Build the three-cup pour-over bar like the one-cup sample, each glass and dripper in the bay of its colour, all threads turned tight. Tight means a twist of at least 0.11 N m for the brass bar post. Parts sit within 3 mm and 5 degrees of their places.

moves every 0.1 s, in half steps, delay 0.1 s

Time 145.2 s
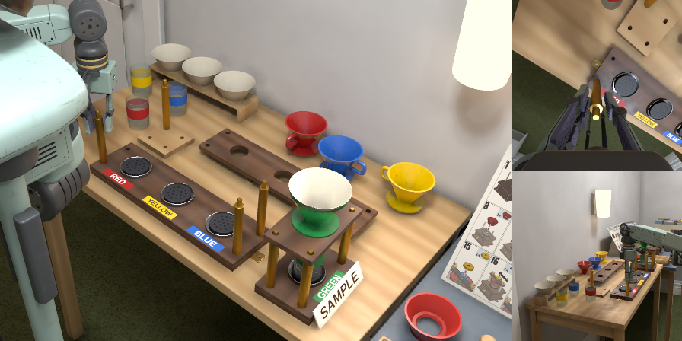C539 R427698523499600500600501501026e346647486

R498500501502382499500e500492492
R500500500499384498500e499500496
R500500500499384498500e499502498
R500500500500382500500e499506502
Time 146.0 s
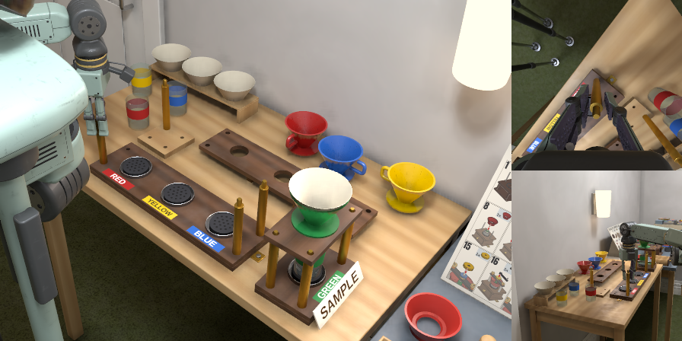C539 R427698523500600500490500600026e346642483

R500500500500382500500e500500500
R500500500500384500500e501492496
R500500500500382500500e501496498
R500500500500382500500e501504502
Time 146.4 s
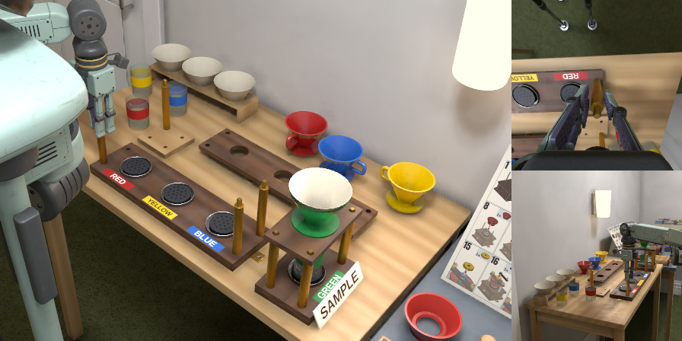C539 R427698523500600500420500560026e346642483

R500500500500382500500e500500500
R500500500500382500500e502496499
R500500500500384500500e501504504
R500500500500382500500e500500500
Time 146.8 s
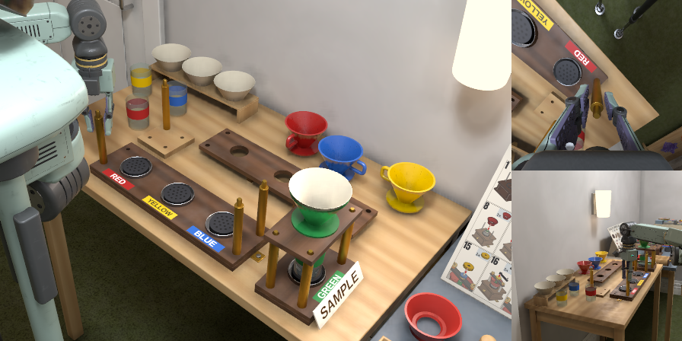C539 R427698523500600500402500481026e346642483

R500500500500384500500e502498499
R500500500500384500500e499506502
R502500499500380500500e500500500
R500500500500384500500e501494498
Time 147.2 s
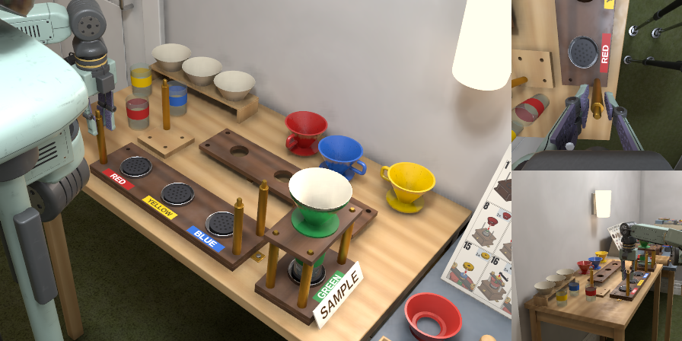C539 R427698523500600500447500415026e346642483

R500500500500388500500e503490495
R500500500500428500500e500498500
R500500500500472500500
hold
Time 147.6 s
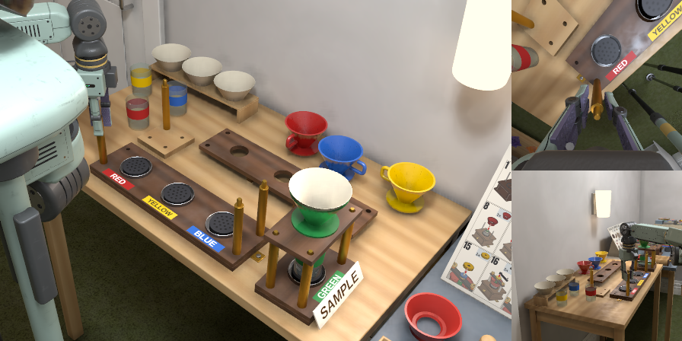C539 R427698523500600500506500400026e347641483

R500500500500500500474
hold
hold
hold
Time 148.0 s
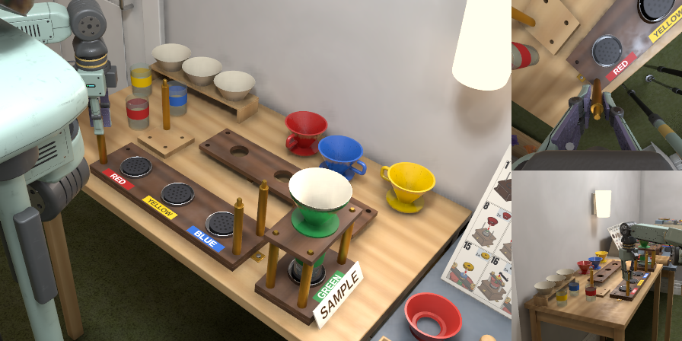C539 R427698523500600500508500400019e347641483

hold
hold
hold
hold
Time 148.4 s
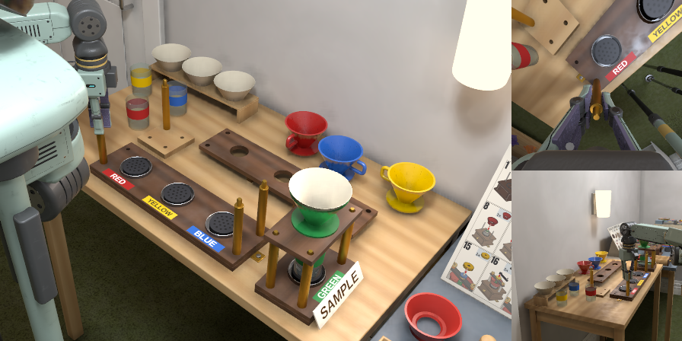C539 R427698523500600500508500400016e347641483

R501500502500542500500
R501500502500586500500
R501500502500610500500
R499500502500608500500
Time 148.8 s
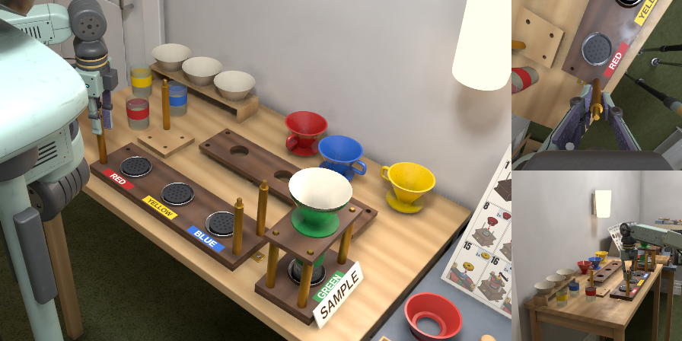C539 R427698523500600500471500404016e346645485

R501500502500610500500e495530514
R501500502499610498500e498518507
R501500502500608500500e499506502
R501500502500608500500e499496498
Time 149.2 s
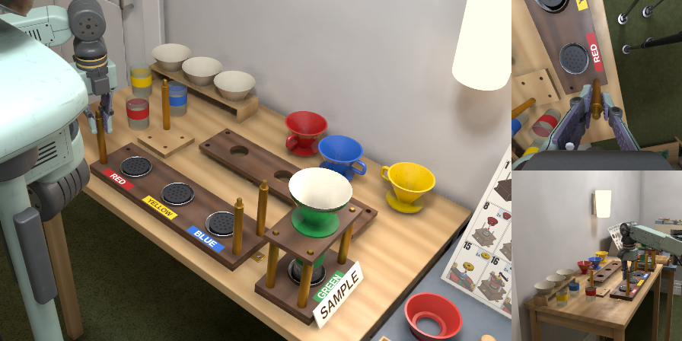C539 R427698523500600499412500452016e345652489

R501500502502610499500e499500498
R501500502500610500500e499496498
R501500502500610500500e500500500
R501500502499610498500e499500498
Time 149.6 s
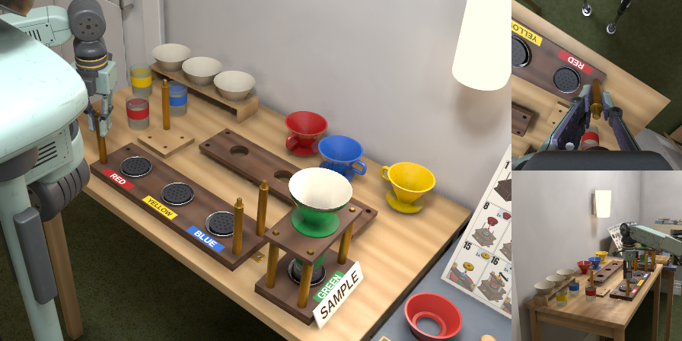C539 R427698523499600500403499526016e345652489

R502500501499610498500e499498498
R502500501499610498500e500500500
R502500501500608500500e501500502
R502500501499608498500e499510504
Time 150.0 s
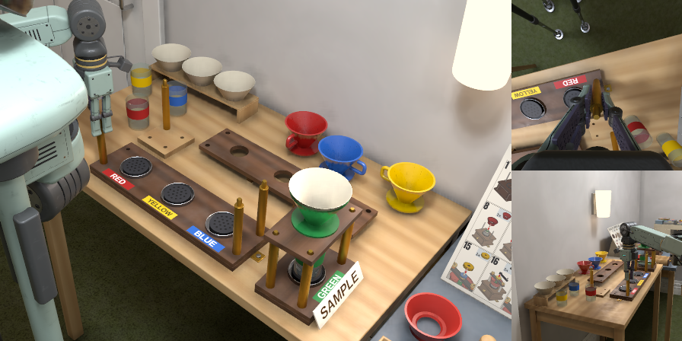C539 R427698523499600500442500581016e345652488

R502500501499610498500e499498498
R502500501499612498500e500502500
R502500499500610500500e499496498
R502500499500608500500e499496498
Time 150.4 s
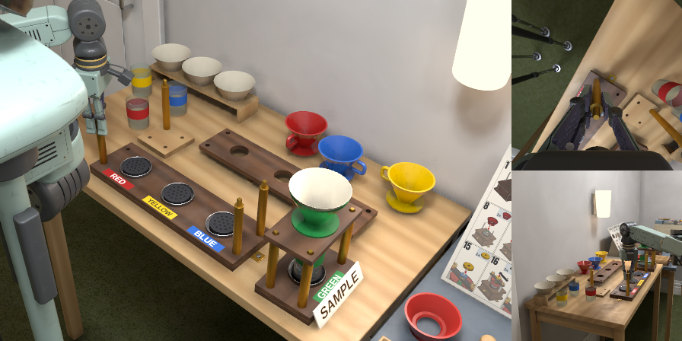C539 R427698523500600500514500599016e345652488

R502500499500610500500e498502501
R502500499499610498500e498506501
R502500499499608498500e501508504
R502500499500606500500e499496498
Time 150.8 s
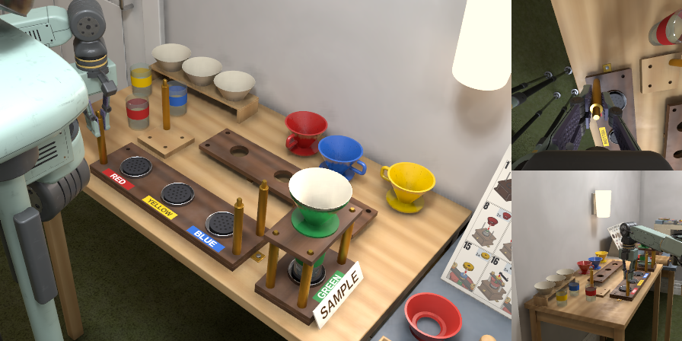C539 R427698523500600500585500553016e345653489

R500500500500588500500e499498498
R500500500500572500500
R500500500500562500500e500500500
R500500500500560500500e501492498
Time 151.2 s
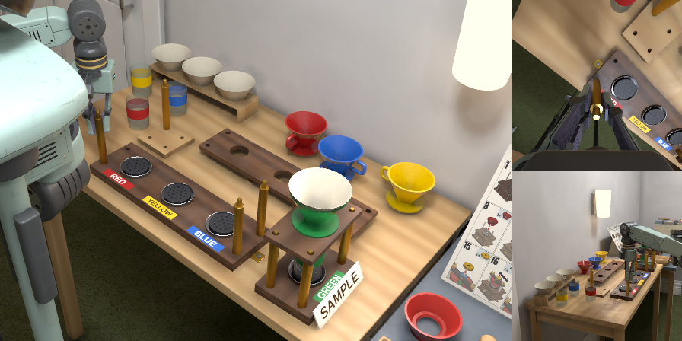C539 R427698523500600500600500497016e345654489

R500500500500560500500
R500500500500560500500e501504502
R500500500500560500500e501492496
R500500500500556500500
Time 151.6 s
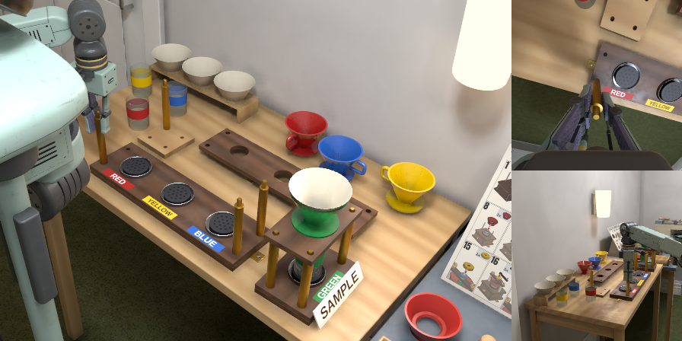C539 R427698523500600500590500457016e345654489

R501500502500538500500
hold
hold
hold
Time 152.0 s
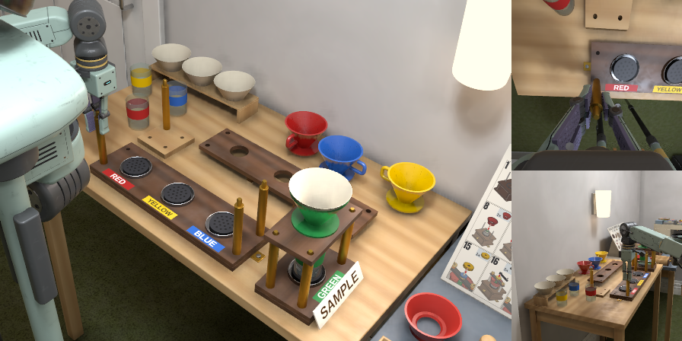C539 R427698523500600500579500438016e345654490

R500500500500500500510
hold
hold
hold
R500492500
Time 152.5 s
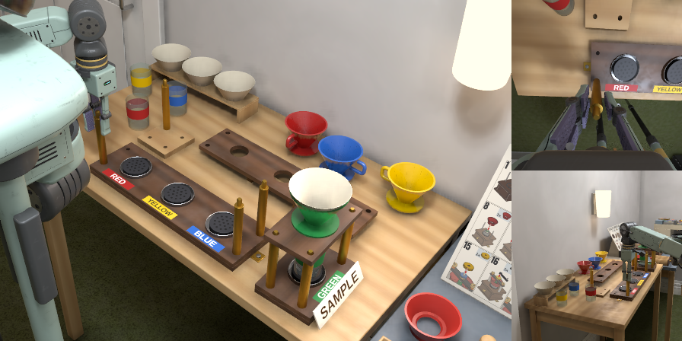C539 R427698523500600500579500438026e345654490

R500480500
R501456502e503474495
R501430504502498499500e511458495
R506416507500492500500e517452502
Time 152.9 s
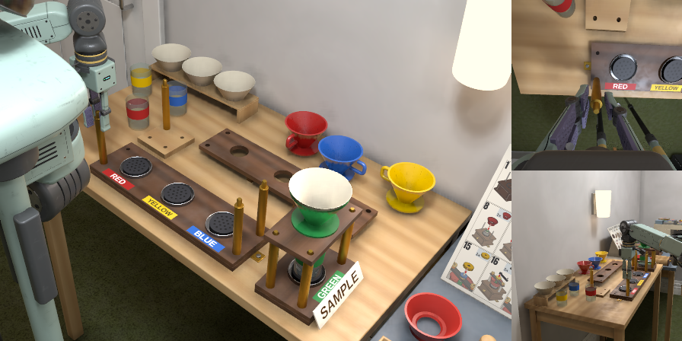C539 R427695523500600500579500438026e346652489

R512422513500484500500e522450506
R518442522500476500510e525452510
R522466529500468500500e528456513
R526486534500464500500e529472523
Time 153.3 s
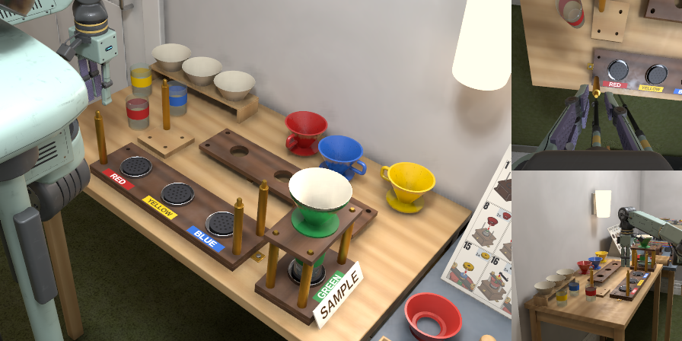C539 R429678526500600500584500446028e350642490

R527496536500462500500e526492534
R529500538500462500500e525500537
R529502538500462500500e526498534
R528502536500462500500e527504536
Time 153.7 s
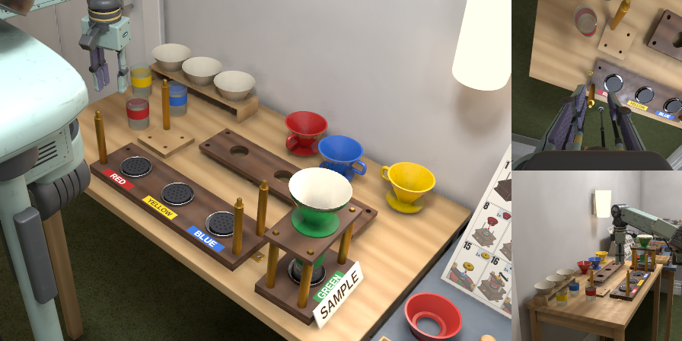C539 R435677533500600500595500470036e356638496

R528502536502462499500e526504534
R527504536502462499500e525504532
R526504534502462499500e525508532
R528502536500462500500e528508534
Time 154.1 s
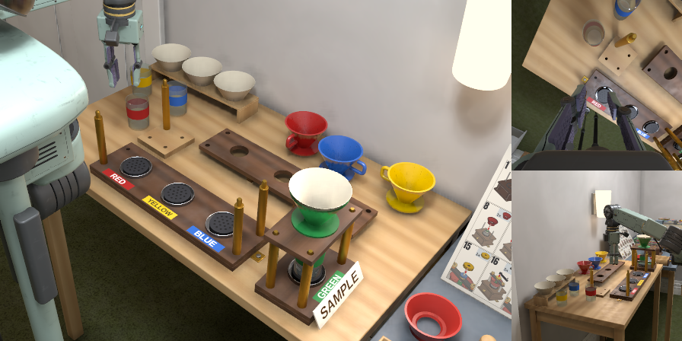C539 R441677540500600500600500497036e362639503

R528502536500462500500
R529502538502462499500
R528502536502462499500e529492521
R528502536502462499500e531506529
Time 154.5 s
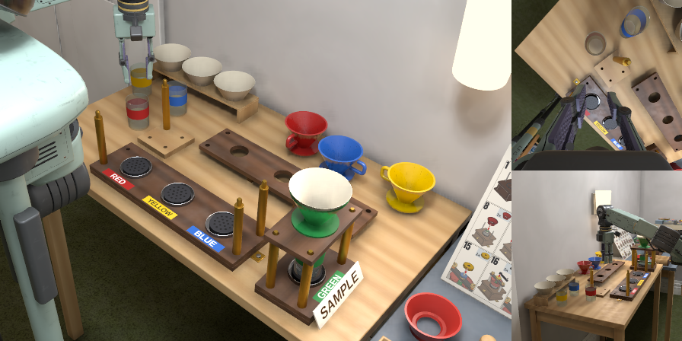C539 R446678548500600500597500524036e368638509

R528502536500462500500e531512531
R528504536500462500500
R528506536500462500500
R526512534502462499500
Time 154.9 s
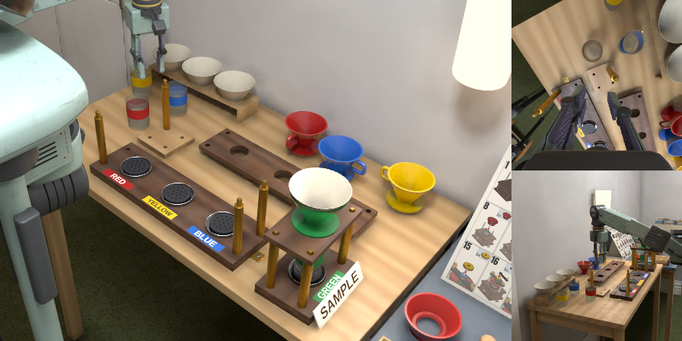C539 R452678554500600500589500546036e375639515

R525522532502464499500
R520526528502472499500
R515522519502482499500
R507514511500488500500
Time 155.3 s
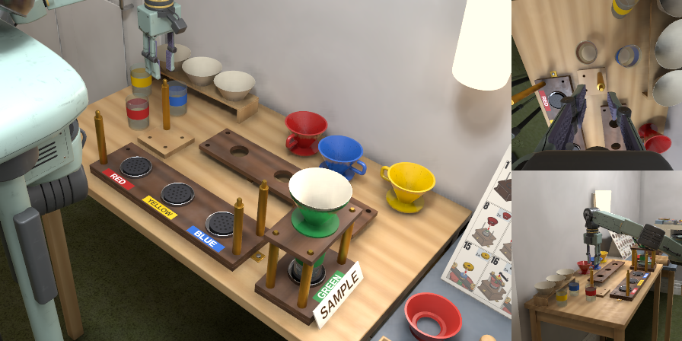C539 R457682562500600500572500569036e381638518

R503506503
hold
hold
hold
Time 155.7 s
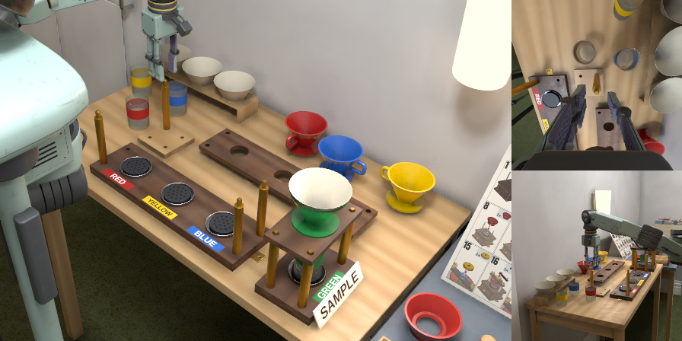C539 R458684563500600500568501573036e382639519

R500514500
R500530500
R500556500
R500570500
R500562500
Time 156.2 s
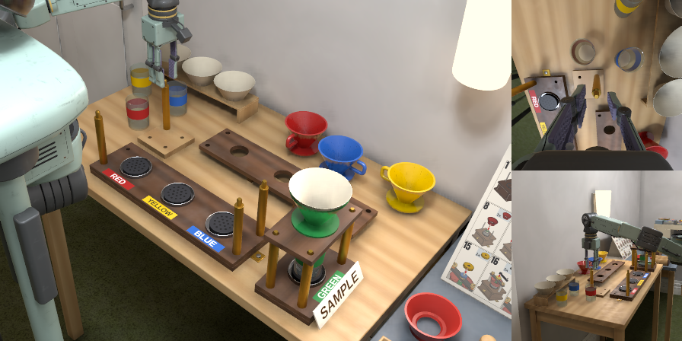C539 R458690563500600500568500573036e381641520

R500542500
R500520500
hold
R500500500
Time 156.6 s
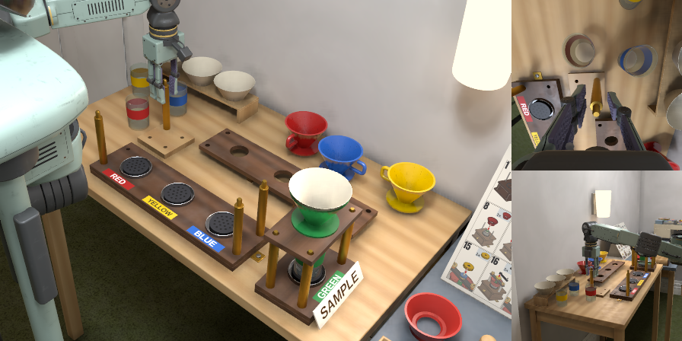C539 R458699563500600500568501573036e379646521

R500500500502500499472
hold
hold
hold
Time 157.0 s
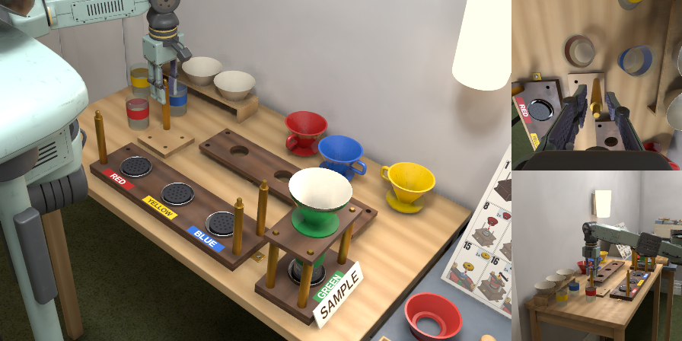C539 R458700563500600501568500573029e379646521

hold
hold
hold
hold
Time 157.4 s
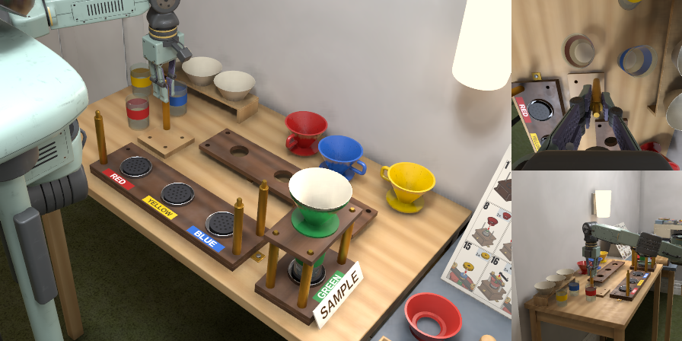C539 R458700563500600501568500573016e379646521

hold
hold
R500484500
R499468498500498500500
R494448493500494500500
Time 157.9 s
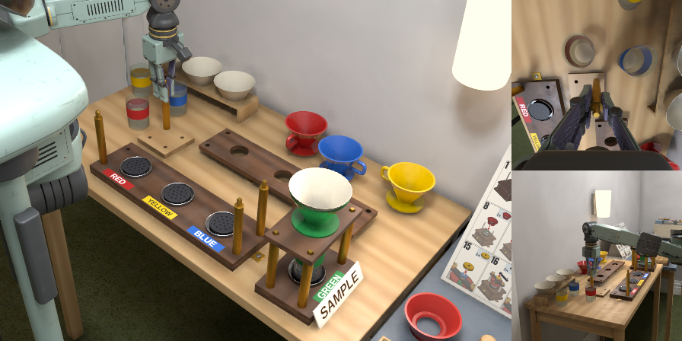C539 R458699563500600500568500573016e379645521

R490440486500486500500
R483452476500476500500
R477474469498468501500
R473488464498462501500e468502480
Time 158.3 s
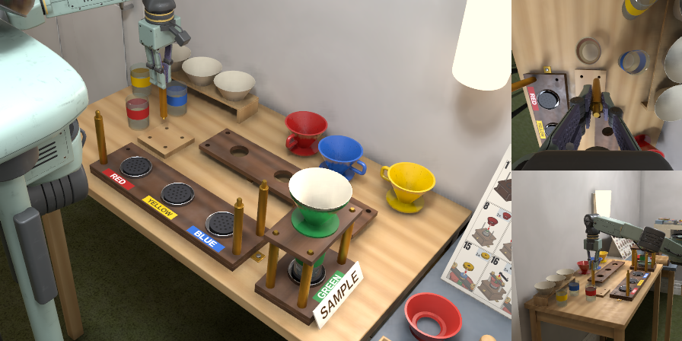C539 R457689562500600501563499578016e378640518

R471494462498460501500e464512481
R471496460500458500500
R471496460500460500500
R471494460500460500500e466508476
